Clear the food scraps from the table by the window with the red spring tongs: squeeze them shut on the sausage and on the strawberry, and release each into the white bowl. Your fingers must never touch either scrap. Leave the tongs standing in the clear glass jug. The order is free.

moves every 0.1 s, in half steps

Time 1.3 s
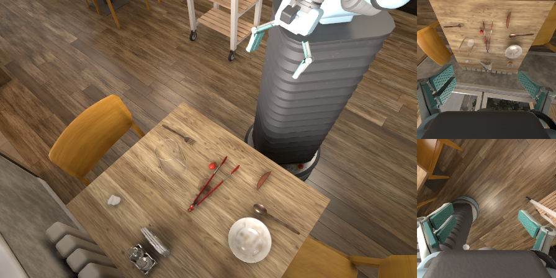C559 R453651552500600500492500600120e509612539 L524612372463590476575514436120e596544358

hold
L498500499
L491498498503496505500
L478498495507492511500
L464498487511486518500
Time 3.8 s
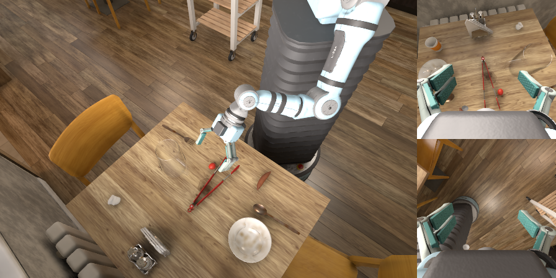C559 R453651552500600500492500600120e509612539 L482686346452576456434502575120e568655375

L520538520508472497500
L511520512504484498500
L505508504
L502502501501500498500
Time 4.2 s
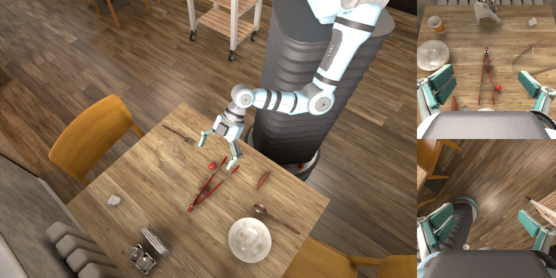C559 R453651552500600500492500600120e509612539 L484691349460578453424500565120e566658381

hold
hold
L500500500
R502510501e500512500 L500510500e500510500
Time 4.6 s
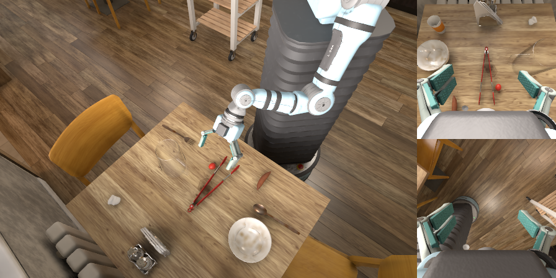C559 R453651552500600500492500600120e509612539 L484691349460579453424500565120e566658381

R500528500e500528500 L500526500e500528500
R500542500e500542500 L500542500e500542500
R500548500e500548500 L500548500e502546501
R500548500e500548500 L500550500e502546501
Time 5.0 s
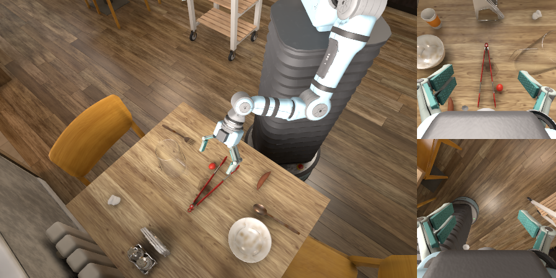C559 R453661552500600500492500600120e509620539 L484701349460579453424500565120e566665381

R500540500e500542500 L500542500e500544500
R500526500e497534500 L500526500e498538496
L500510500
R501500498
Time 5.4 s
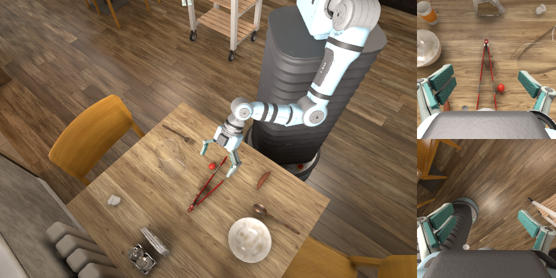C559 R453666552500600500492500600120e509628539 L484706349460579453424500565120e566673381

hold
hold
hold
L495516493500500500460
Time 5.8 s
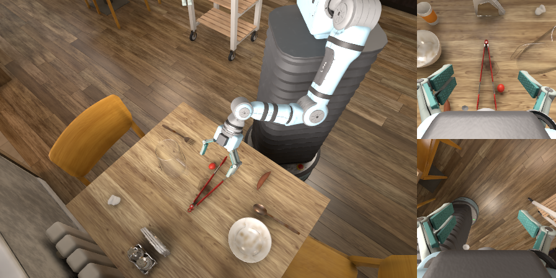C559 R453666552500600500492500600120e509627539 L484706349460579453424500565120e566673381

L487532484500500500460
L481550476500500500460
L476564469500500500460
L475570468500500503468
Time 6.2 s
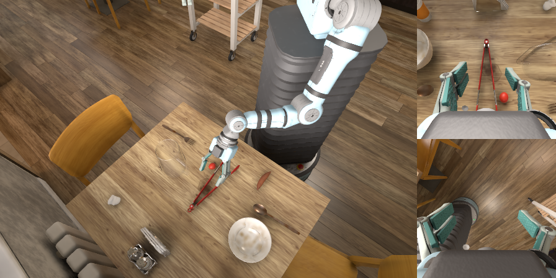C559 R453666552500600500492500600120e509627539 L479719343460579453424500565067e562672382

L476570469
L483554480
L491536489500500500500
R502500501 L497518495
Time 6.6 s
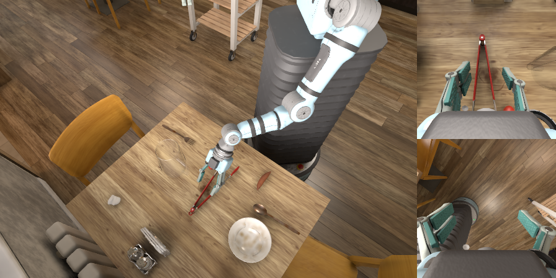C559 R453666552500600500492500600120e509627539 L476729339460579453424500565065e555669383

hold
hold
hold
L504494493500494500500
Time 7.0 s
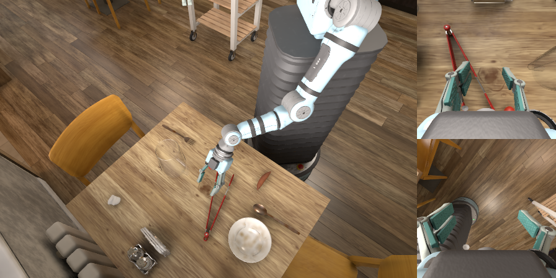C559 R453666552500600500492500600120e509627539 L476729339460579453424500565065e555669383

L506486484501486498500
L506478474503480497500
L507472467505474497500
L510468464507470495500
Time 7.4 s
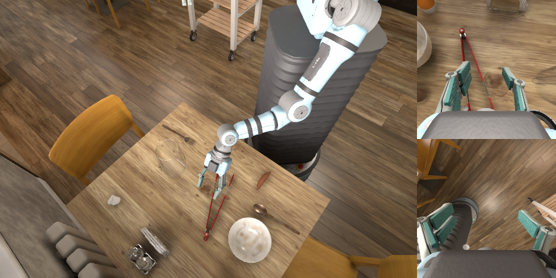C559 R453666552500600500492500600120e509627539 L477724333470581450414499551065e552667381

L511468462507470495500
L510470461505470497500
L510476461504474498500
L511478457501484498500
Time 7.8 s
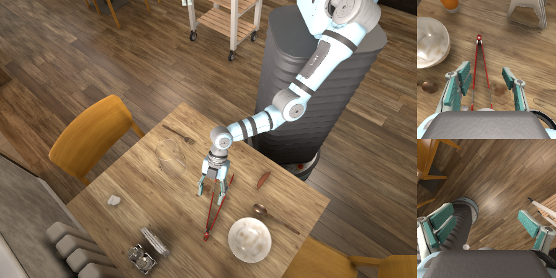C559 R453666552500600500492500600120e509627539 L480718324482584448405500533065e545660378

L511480454501492498500
L508484462
L505488475
L503494487
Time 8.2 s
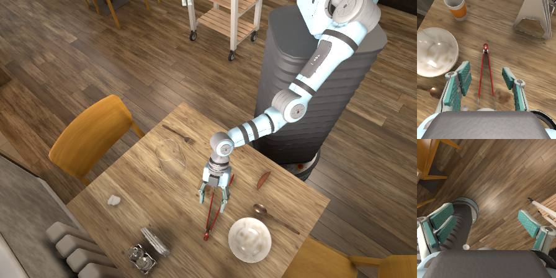C559 R453666552500600500492500600120e509627539 L481715317483584448405500531065e544656373

hold
hold
hold
hold
R500504500 L500504500
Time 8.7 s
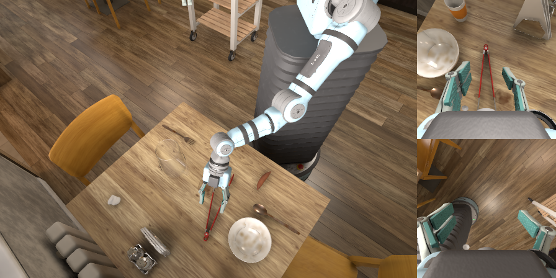C559 R453666552500600500492500600120e509627539 L481715317483584448405500531065e544656373

R500516500e500516500 L500516500e502518501
R500532500e500534500 L502530501e503538500
R500546500e500548500 L502546501e502548501
R500552500e502548501 L498552499e496542502
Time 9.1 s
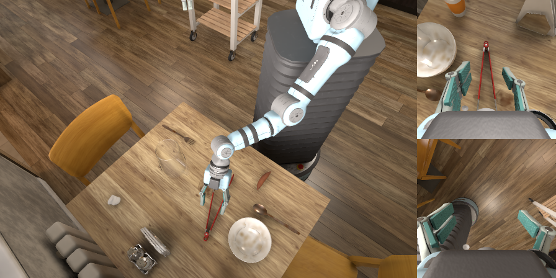C559 R453673552500600500492500600120e509634539 L481722317483584448405500531065e544662373

R500550500e502546501 L498550499e496540502
R500542500e500542500 L500540500e500542500
R502536501e500538500 L500536500e503542500
R502536501e500540500 L500538500e500542500
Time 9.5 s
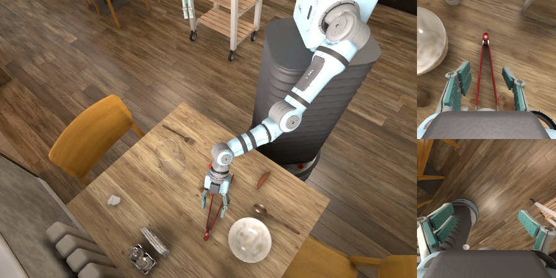C559 R453682552500600500492500600120e509643539 L481731317483584448405500531065e543671374

R500536500e500540500 L500538500e501544498
R500528500e498534499 L500526500e505542497
L500510500
hold
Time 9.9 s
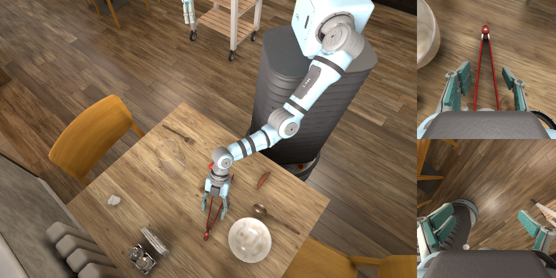C559 R453689552500600500492500600120e509650539 L481738317483584448405500531065e544679373

hold
L502502501
hold
L500502500500500500464
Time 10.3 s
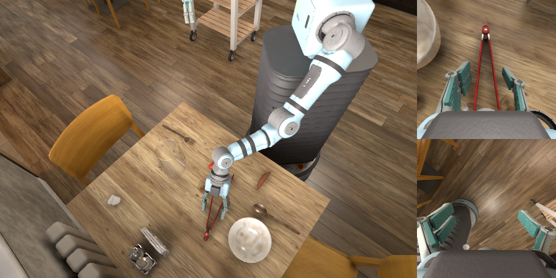C559 R453688552500600500492500600120e509650539 L481738317483584448405500531065e544678373

hold
hold
hold
hold
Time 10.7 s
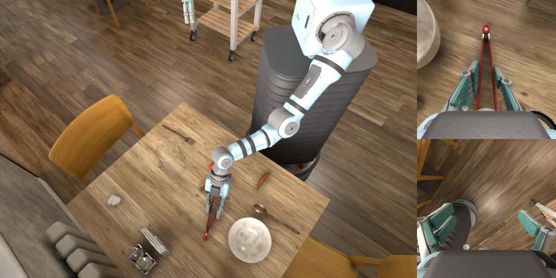C559 R453688552500600500492500600120e509650539 L481738317483584448405500531030e544678373

hold
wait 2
R500496500 L500496500
R500484500e500486500 L500484500e500486500
R500470500e500470500 L500468500e500470500
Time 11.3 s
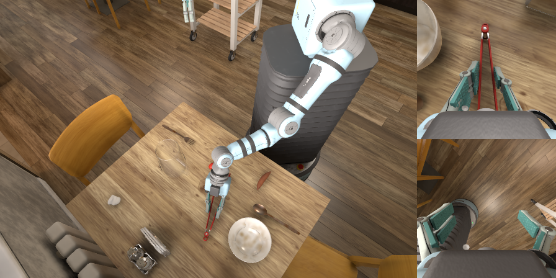C559 R453686552500600500492500600120e509649539 L481735317483584448405500531030e544678373

R500456500e500458500 L502452501e503460500
R503450500e500454500 L502446501e504458498
R502450501e500454500 L503452500e501458498
R502460501e500458500 L500460500e500458500
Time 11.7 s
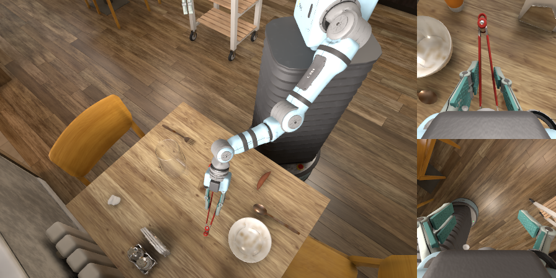C559 R453675552500600500492500600120e509639539 L481725317483584448405500531030e544669373

R500510500e503506500 L500508500e496496505
Re500528500 Le500528500
hold
hold
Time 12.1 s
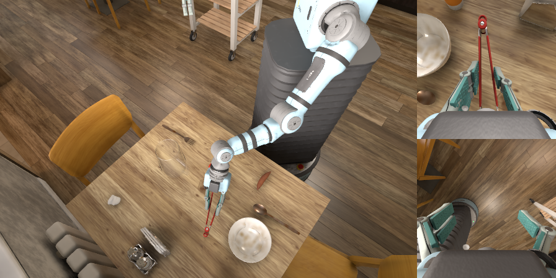C559 R453678552500600500492500600120e509640539 L481727317483584448405500531030e544671373

hold
hold
hold
hold
R500498500
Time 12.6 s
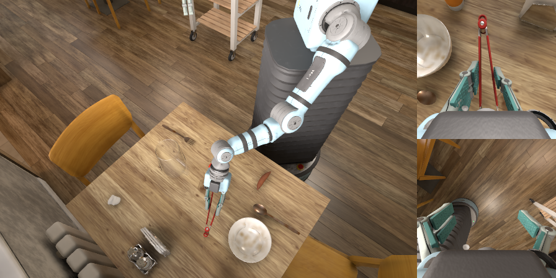C559 R453677552500600500492500600120e509640539 L481727317483584448405500531030e544670373

R500488500e500488500 L500488500e500488500
R500472500e500472500 L500470500e500472500
R502458501e500458500 L502456501e503462500
R503454500e500456500 L502454501e503460500
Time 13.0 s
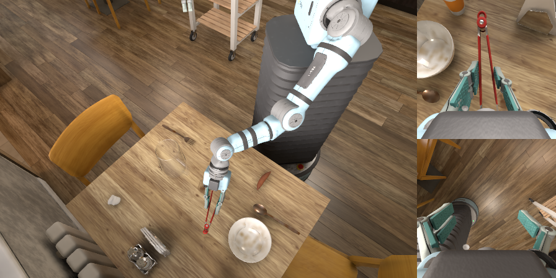C559 R453672552500600500492500600120e508635539 L481721317483584448405500531030e545665373

R502458501e502458501 L500458500e500456500
R502474501e503472500 L500470500e497462503
R500492500 Le499482502
hold
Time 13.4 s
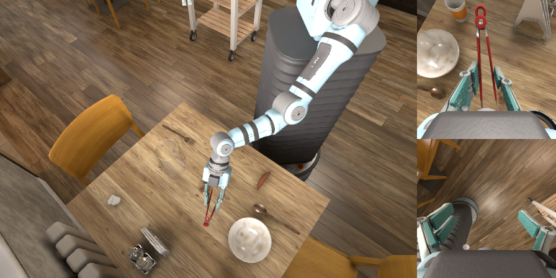C559 R453666552500600500492500600120e509628539 L481715317483584448405500531030e544658373

hold
hold
hold
L504480511497500500500
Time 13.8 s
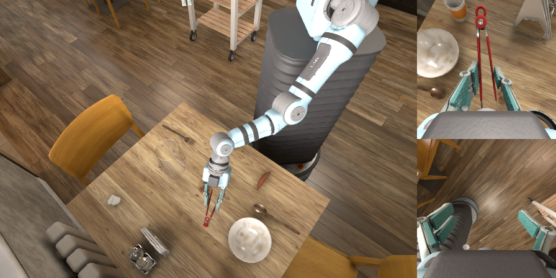C559 R453666552500600500492500600120e509628539 L481715317483584448405500531030e544658373

R502498501 L508460525496500502500
L513442543495500503500
L519432558492500503500
L522432569490500502500
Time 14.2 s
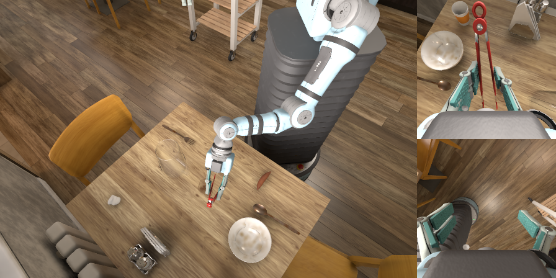C559 R453666552500600500492500600120e509628539 L484703326481581444405499531030e552664373

L524436576490498502500
L526444583490498502500
L524452586492500501500
L507456575494508500500
